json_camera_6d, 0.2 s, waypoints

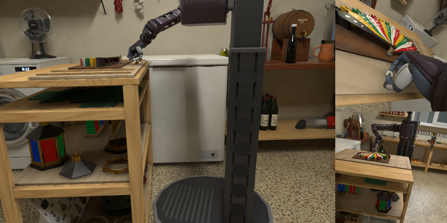R -174 -261 1277, -6 99 11, -91 -10 40, 7, tips 15 23 91, 16 48 92, 5 37 57, -8 33 51, -18 33 46. Base. Camera 944, -2 -96 -27
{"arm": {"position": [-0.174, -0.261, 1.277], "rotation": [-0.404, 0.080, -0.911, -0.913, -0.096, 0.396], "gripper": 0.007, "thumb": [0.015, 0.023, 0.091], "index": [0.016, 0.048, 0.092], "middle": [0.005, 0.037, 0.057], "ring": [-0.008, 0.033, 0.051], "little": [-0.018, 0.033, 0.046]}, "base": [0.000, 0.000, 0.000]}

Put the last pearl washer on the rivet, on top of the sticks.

{"arm": {"position": [-0.175, -0.281, 1.271], "rotation": [-0.403, 0.080, -0.912, -0.914, -0.095, 0.395], "gripper": 0.000, "thumb": [0.015, 0.025, 0.089], "index": [0.017, 0.043, 0.089], "middle": [0.005, 0.037, 0.056], "ring": [-0.008, 0.034, 0.049], "little": [-0.018, 0.034, 0.044]}, "base": [0.000, 0.000, 0.000]}
